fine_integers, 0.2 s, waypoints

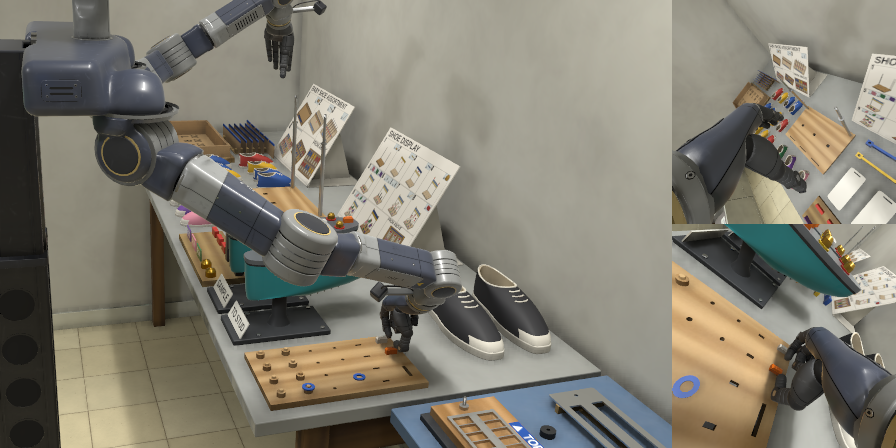R 561 -191 21, 0 7 -100, -1 100 7, 13, tips 18 27 106, 17 67 108, 7 43 74, -10 40 66, -21 39 59. L 539 559 429, -1 0 -100, -34 -94 0, 96, tips 15 12 123, 21 -106 124, 4 -106 125, -13 -107 122, -28 -104 102. Base. Camera -42 -1451 753, 33 88 -33, 94 -33 6
56108,-19056,2074,231,-31375,-1046,1343,1752,2654,10635,1719,6677,10814,657,4316,7419,-1009,3977,6612,-2139,3879,5949,53918,55868,42911,30897,-5490,-75,9600,1506,1198,12309,2108,-10567,12423,400,-10621,12529,-1252,-10688,12155,-2814,-10438,10221,0,0,0

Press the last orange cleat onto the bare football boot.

56103,-19038,2095,225,-31388,-1034,1344,1748,2569,10672,1702,6714,10811,657,4344,7393,-1014,3983,6563,-2111,3886,5905,53957,55869,42872,30881,-5510,-67,9600,1506,1198,12309,2108,-10567,12423,400,-10621,12529,-1252,-10688,12155,-2814,-10439,10221,0,-3,-1
